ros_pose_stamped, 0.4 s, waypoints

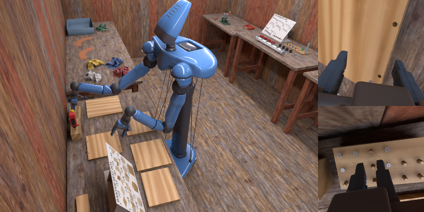R 717 -401 88, 26 -5 -97, -21 -98 0, 20. L 504 61 81, 46 -10 -88, -86 18 -47, 75. Base. Camera 887 1315 1300, -41 -69 -60, -87 50 2
right_pose: {position: {x: 0.7171, y: -0.4008, z: 0.0875}, orientation: {x: 0.986, y: -0.103, z: 0.131, w: 0.012}}
right_gripper: {position: 0.0198}
left_pose: {position: {x: 0.5045, y: 0.0607, z: 0.0806}, orientation: {x: -0.612, y: 0.752, z: -0.189, w: 0.154}}
left_gripper: {position: 0.0752}
base: {forward: 0.0000, left: 0.0000, turn_left: 0.000}

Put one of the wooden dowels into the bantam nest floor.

right_pose: {position: {x: 0.7171, y: -0.4015, z: 0.0592}, orientation: {x: 0.986, y: -0.103, z: 0.130, w: 0.012}}
base: {forward: 0.0001, left: 0.0000, turn_left: 0.000}
